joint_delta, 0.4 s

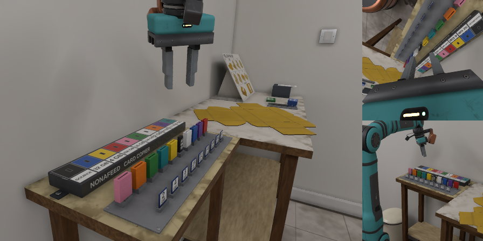R joints -13 -5 101 -14 81 55, 613 74 205, 10 -22 -97, 65 76 -11, 36. Camera 415 482 258, 41 -87 -29, -90 -44 4

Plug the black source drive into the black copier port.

R516515548427459706500
